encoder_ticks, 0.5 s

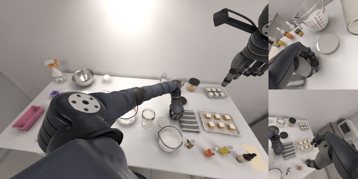R joints 115 6 -88 89 -101 90 -97, 518 83 1338, 0 0 -100, 100 0 0, 50, tips 15 14 125, 24 79 126, 6 79 125, -10 40 66, -21 39 59. L joints 49 21 -44 42 79 -93 -113, 549 210 895, -1 0 -100, 50 87 0, 20, tips 15 -29 124, 21 -63 125, 4 -64 125, -12 -58 122, -28 -60 109. Torso joints 859. Camera 100 63 1571, 43 54 -72, 79 -62 0
3362,2112,1042,3062,894,3075,947,50,15,14,125,24,79,126,6,79,125,-10,40,66,-21,39,59,2607,2285,1553,2525,2947,989,764,20,15,-29,124,21,-63,125,4,-64,125,-12,-58,122,-28,-60,109,859

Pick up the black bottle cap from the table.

3362,2112,1042,3062,894,3075,947,50,15,14,125,24,79,125,6,79,125,-10,40,67,-21,39,59,2606,2286,1553,2525,2947,989,764,29,15,-24,124,21,-68,125,3,-70,125,-12,-63,122,-28,-65,109,859
